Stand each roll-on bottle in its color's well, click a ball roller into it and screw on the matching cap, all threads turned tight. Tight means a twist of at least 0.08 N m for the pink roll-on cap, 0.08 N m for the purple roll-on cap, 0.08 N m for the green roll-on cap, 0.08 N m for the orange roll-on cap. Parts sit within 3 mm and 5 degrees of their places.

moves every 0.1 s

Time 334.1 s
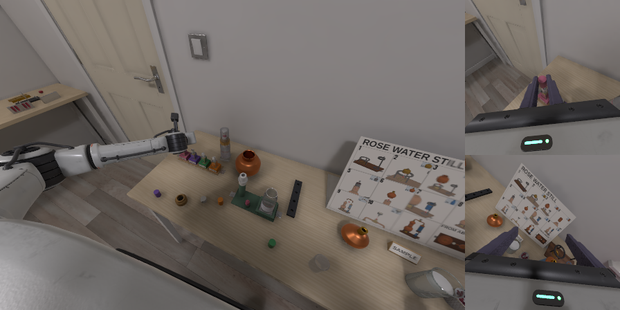C545 R646573253526555579591459498128e593593166 L438620393473559576594500534021e396564301 E520546

L500512500
L500515500
L501514500
L501514500
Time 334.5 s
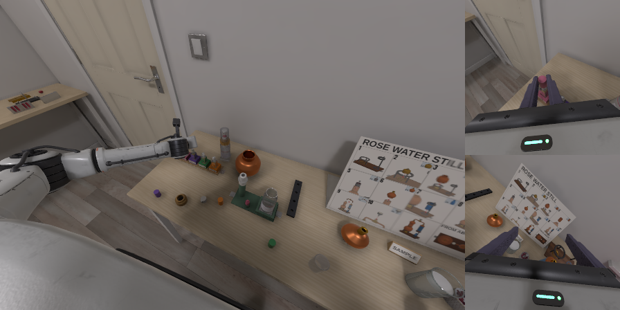C545 R646573253526555579591459498128e593593166 L439625394472558577594500534021e397566301 E520546

L500513499
L499513499
L500503501499500500500
L500501500
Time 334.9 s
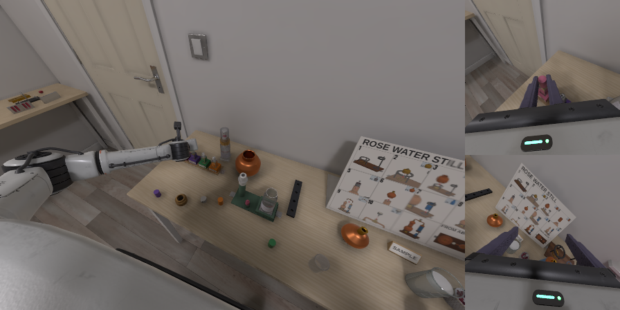C545 R646573253526555579591459498128e593593166 L438628394472558576594500534021e398567301 E520546

hold
L500501500500500500515
hold
hold
hold
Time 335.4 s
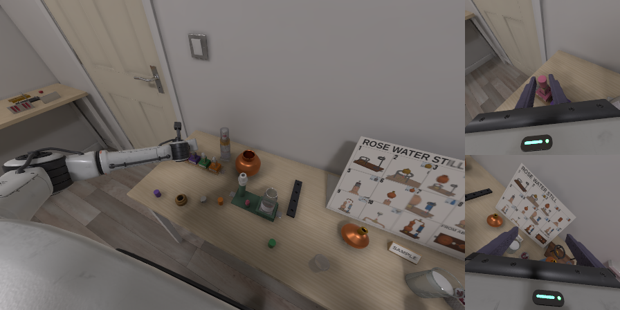C545 R646573253526555579591459498128e593593166 L438629394472558576594500534036e398567301 E520546

hold
hold
L500499500499500500500
L500500500494500498500
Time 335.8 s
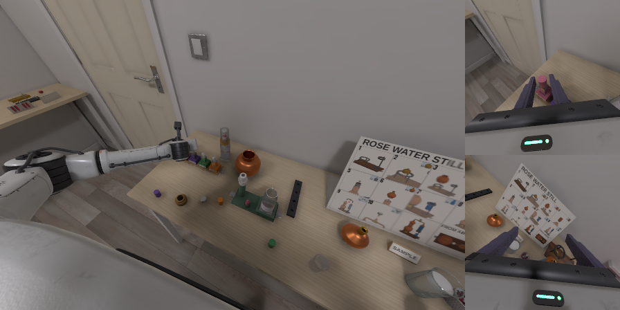C545 R646573253526555579591459498128e593593166 L439629393472560575594501534036e399567301 E520546

L500500500488500496500
L500500499481500493500
L499501498476500491500
L500501499474500491500
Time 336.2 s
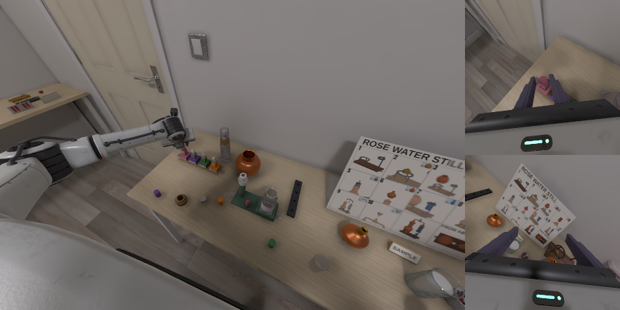C545 R646573253526555579591459498128e593593166 L438629393480582553594501534036e399563304 E520546

L502501498473499490500
L502501498474496489500
L502501498475492490500
L502501497479483490500
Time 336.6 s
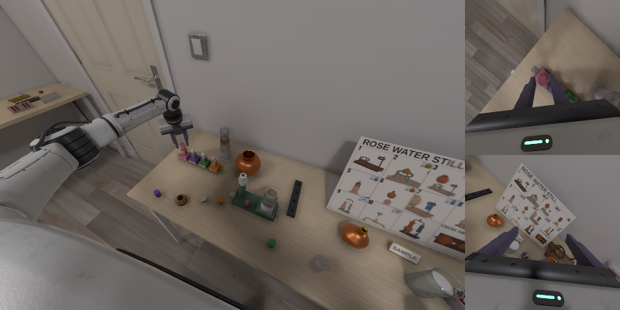C545 R646573253526555579591459498128e593593166 L439629393492598517590500543036e411559312 E520546

L501501498484474490500
L499501498489466492500
L499501499494457495500
L499501500498452498500
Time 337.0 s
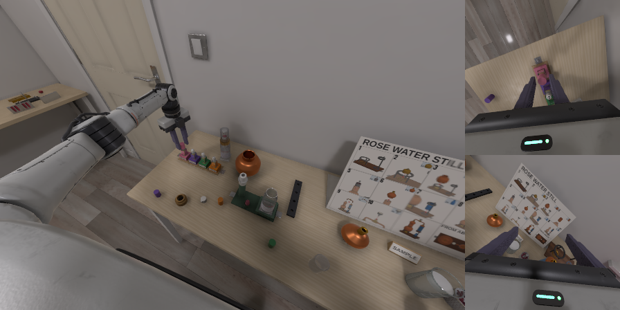C545 R646573253526555579591459498128e593593166 L439630392500600500552500585036e425556318 E520546

L499500500500451500500
L499500500500451500500e498498500
L499500500500451500500
L499500500500451500500
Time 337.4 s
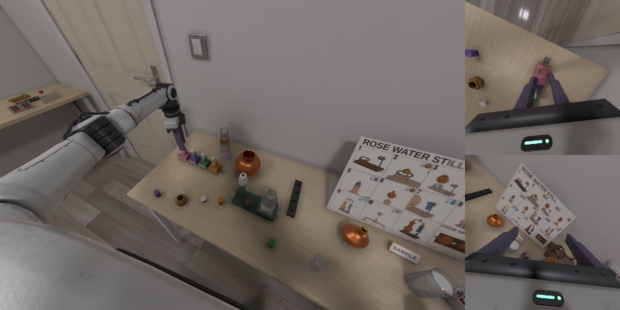C545 R646573253526555579591459498128e593593166 L439629392500600500480500598036e425556318 E520546

L499501500500451500500
L500501500500451500500
L500500500500451500500
L500499500499451500500
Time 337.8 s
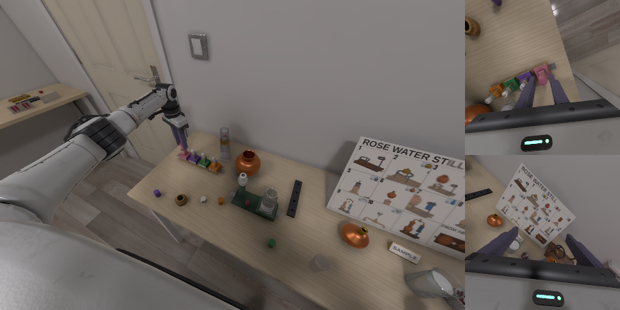C545 R646573253526555579591459498128e593593166 L439630392500600500419500558036e425557318 E520546

L500500500499451500500
L500500500500451500500
L500500500500451500500
L500500500500451500500
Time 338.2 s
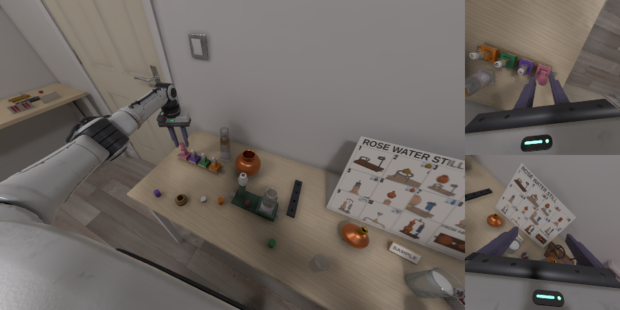C545 R646573253526555579591459498128e593593166 L439629392500600500401500487036e426558318 E520546

L500501500500451500500e499499500
L500500500500451500500
L500499500500451500500
L501500499500451500500
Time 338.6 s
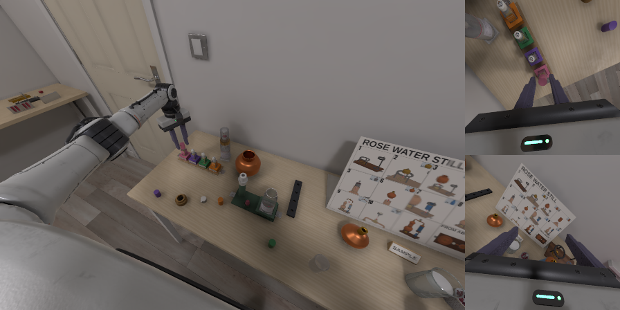C545 R646573253526555579591459498128e593593166 L439630392500600500436500423036e426558318 E520546

L500500500500451500500
L499500500500456500500
L500501500500465500500
L500500500500477500479
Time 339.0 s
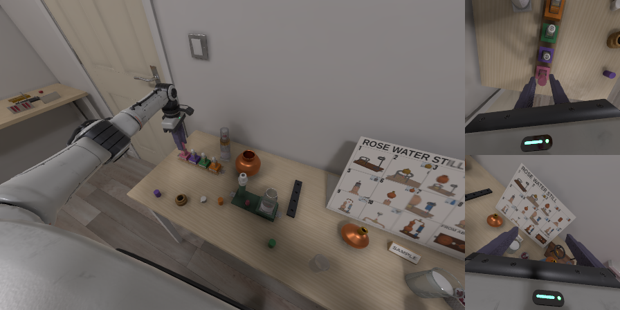C545 R646573253526555579591459498128e593593166 L439630392500600500491500400036e427559318 E520546

L500500500500489500500
hold
hold
hold
hold
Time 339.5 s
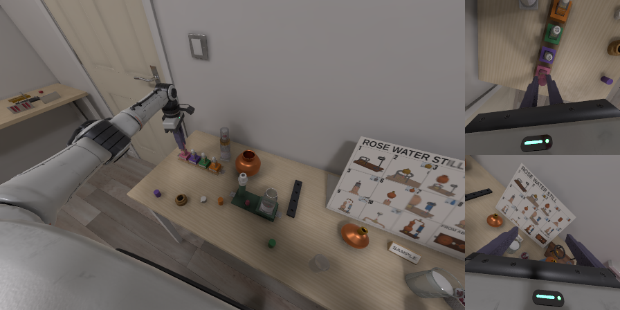C545 R646573253526555579591459498128e593593166 L439630392500600500497500400021e427559318 E520546

L500500500500509500492
L500500500500528500500
L500500500500543500500
L500500501500551500500
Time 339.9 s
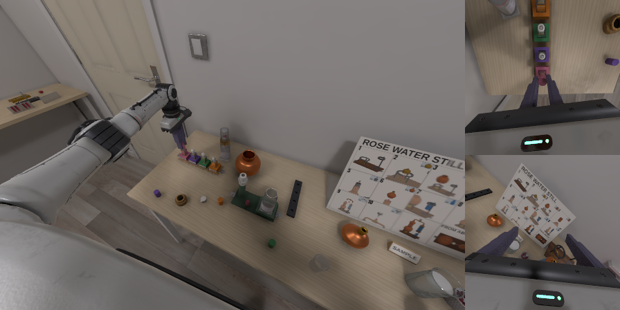C545 R646573253526555579591459498128e593593166 L439630392500600500469500405021e427559318 E520546

L500500501500554500500
L500500501500554500500e497495500
L500500501500555500500
L500500501500555499500
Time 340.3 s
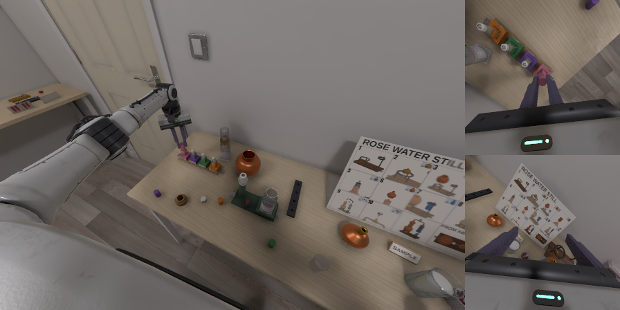C545 R646573253526555579591459498128e593593166 L439630392499600500405499468021e427557318 E520546

L501501500500554499500
L501501500501554500500
L501501500500555500500
L500501500500555499500
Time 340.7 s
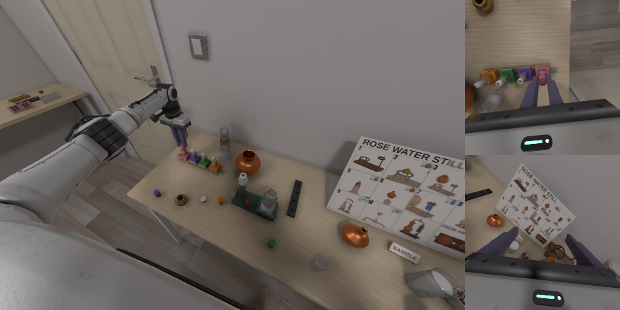C545 R646573253526555579591459498128e593593166 L439630392499600500412499548021e426557318 E520546

L501501500500555499500
L501501500500555500500
L501501500500554500500
L500501500500554500500
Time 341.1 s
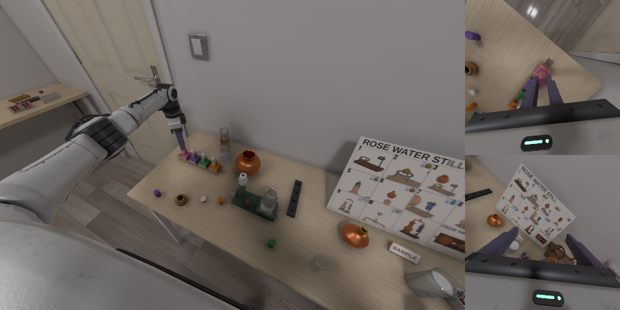C545 R646573253526555579591459498128e593593166 L439630392499600500477499597021e426557318 E520546

L500501500500555500500e498495502
L500501500499555500500
L500501500499555500500
L500501500500555500500
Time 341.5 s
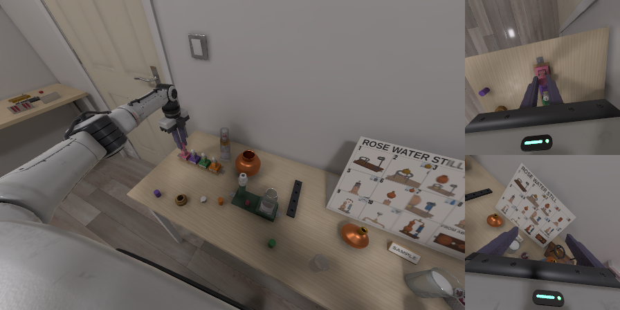C545 R646573253526555579591459498128e593593166 L439630392499600500557500582021e426556319 E520546

L500501500500553499500
L500501500500550500500
L500501500500538500500
L500501500500519500500
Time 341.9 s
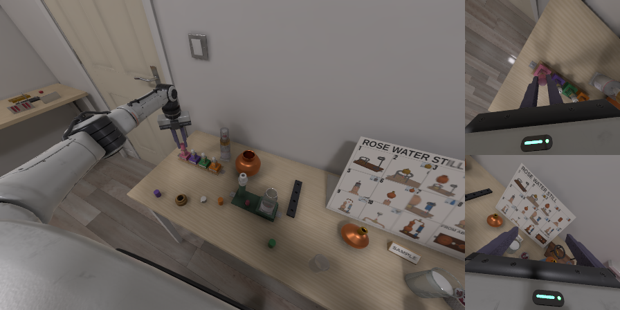C545 R646573253526555579591459498128e593593166 L439630392499600500595500530021e425556318 E520546

hold
hold
L500501500500500500510
hold
hold
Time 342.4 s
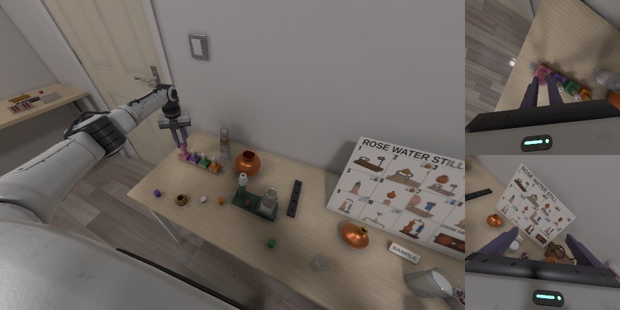C545 R646573253526555579591459498128e593593166 L439630392500600500598500520021e425556318 E520546

hold
hold
hold
L500500500500498500500
L500500500500482500500
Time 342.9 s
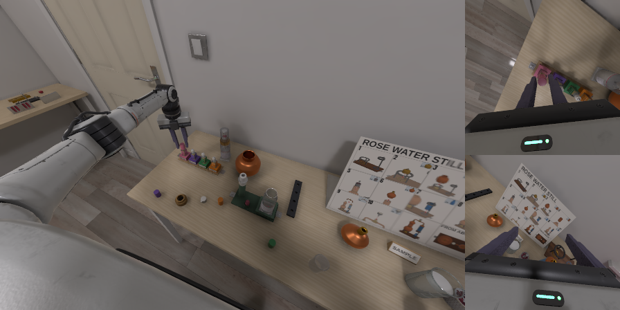C545 R646573253526555579591459498128e593593166 L439631392500600500598500522031e425556318 E520546

L500500500500463500500
L500500500500452500500
L500500500500448500500
L500500500500446500500
